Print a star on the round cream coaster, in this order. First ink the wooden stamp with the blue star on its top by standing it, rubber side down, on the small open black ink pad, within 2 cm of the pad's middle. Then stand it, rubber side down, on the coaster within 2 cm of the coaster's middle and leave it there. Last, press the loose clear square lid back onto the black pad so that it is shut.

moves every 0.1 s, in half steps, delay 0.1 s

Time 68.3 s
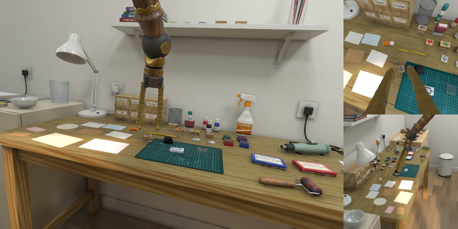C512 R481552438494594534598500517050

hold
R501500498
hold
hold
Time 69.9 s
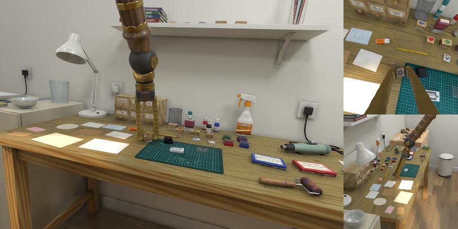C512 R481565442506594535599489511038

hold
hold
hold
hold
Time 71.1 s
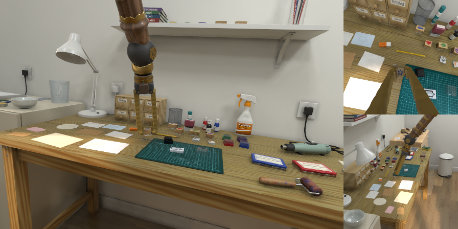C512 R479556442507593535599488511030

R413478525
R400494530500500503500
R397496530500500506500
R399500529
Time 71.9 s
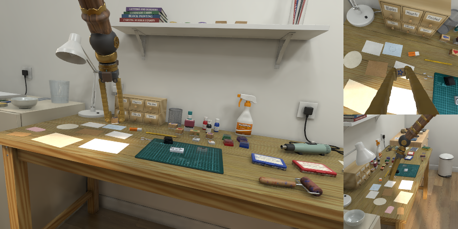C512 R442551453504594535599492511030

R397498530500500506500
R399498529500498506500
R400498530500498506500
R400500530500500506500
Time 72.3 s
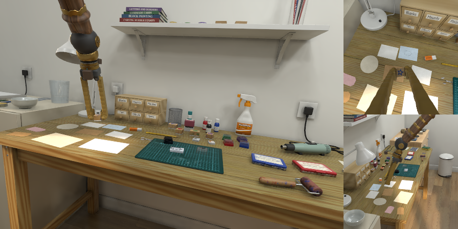C512 R418551460501594534599495511030

R399500529500500506500
R399500529
R401500529500498506500
R407502528
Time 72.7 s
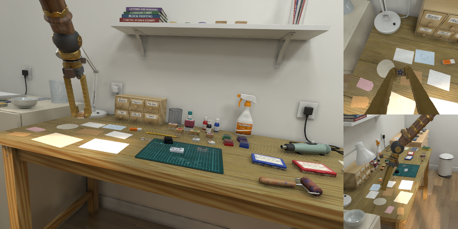C512 R396551466499594534599497511030

R417508523500500506500
R437514517
R464518511
R482518506
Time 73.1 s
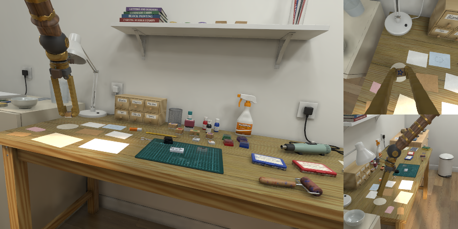C512 R381554471497594534599499511030

R493514502
R497508500
hold
R500500500
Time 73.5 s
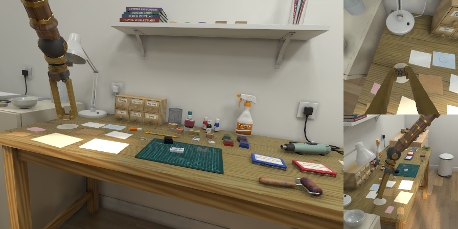C512 R379556471496594534599500511030

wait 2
R501514498
R501528498
R500536500
R500534500
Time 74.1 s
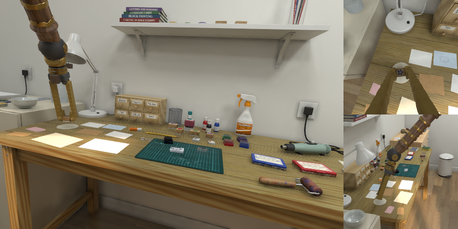C512 R379559471496594534599500511030

R498528499
R500518500500500500517
R501506498
R501502498500500500523
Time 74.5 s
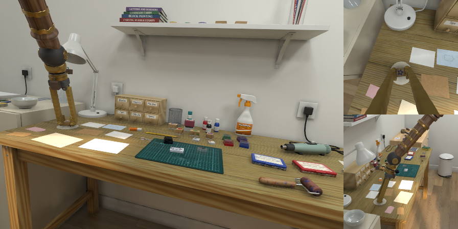C512 R379565471496594534599500511030

hold
hold
hold
hold
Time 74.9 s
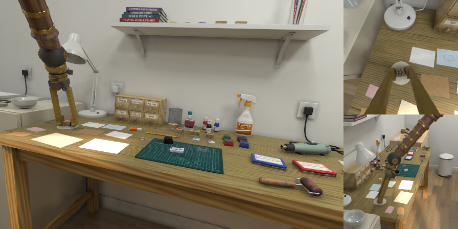C512 R379565471496594534599500511039

hold
R500498500
hold
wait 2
R501484493
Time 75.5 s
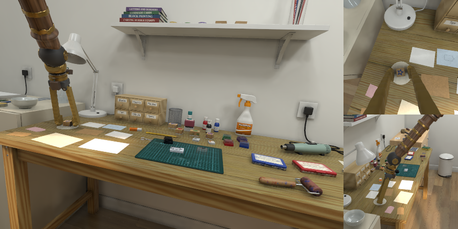C512 R379565471496594534599500511054

R503464487
R510440477
R523432470
R554444468497504500500
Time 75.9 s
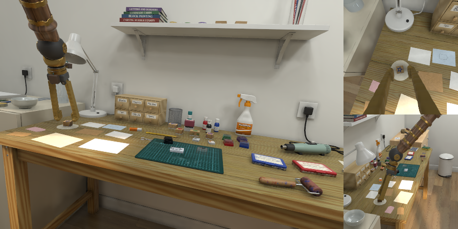C512 R380556468496594534599500511054

R584472467492506501500
R600492467492506501500
R603498470492508501500
R604500471493508499500
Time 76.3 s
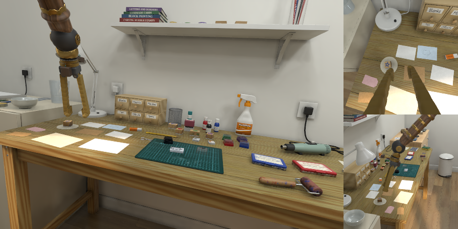C512 R398551461497595531600501507054

R604500471493508499500
R603500470493508499500
R601500471491508498500
R603500473491506498500
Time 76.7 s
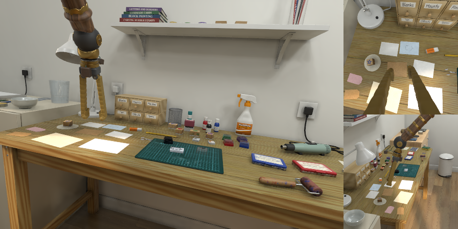C512 R420551455497596526600502501054

R604500471493506499500
R604500471493508499500
R603500470491508498500
R604500471491508498500
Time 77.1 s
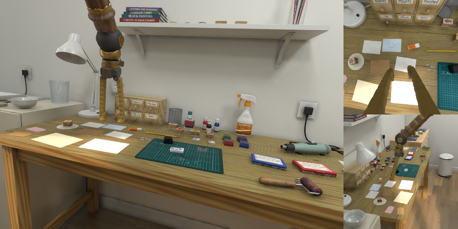C512 R440551449498598522600503497054

R603500470493508499500
R601500471493508499500
R601500471493506496500
R604502471493506496500
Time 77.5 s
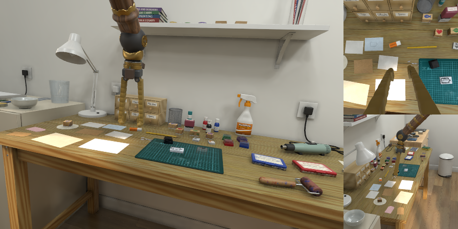C512 R465551442498599516600503491054

R603502470493508499500
R604500471493508499500
R601500471491508498500
R601500471491508498500
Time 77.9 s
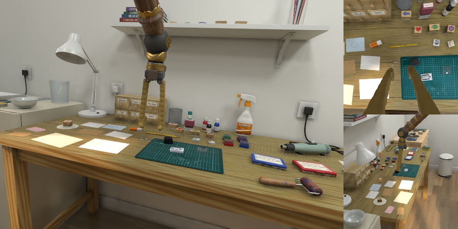C512 R484551437499599512599503487054

R603500473493506499500
R603500470493506499500
R603500470493508496500
R603500470493508496500
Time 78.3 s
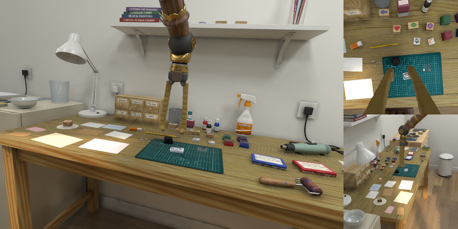C512 R509551430499600506598502481054

R601502471493508499500
R593508475493508499500
R581514477494506498500
R556518485
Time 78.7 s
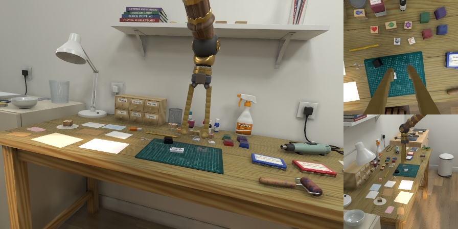C512 R530553424499600501597502475054

R533520492497502497500
R514516496
R507510498
R503504500
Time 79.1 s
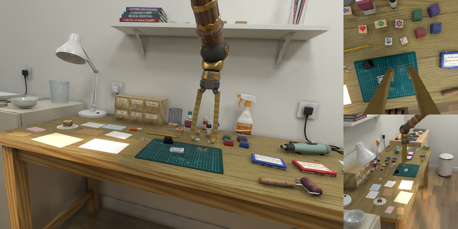C512 R536556422500600500597500474054

R500504500
hold
hold
hold
R498516499
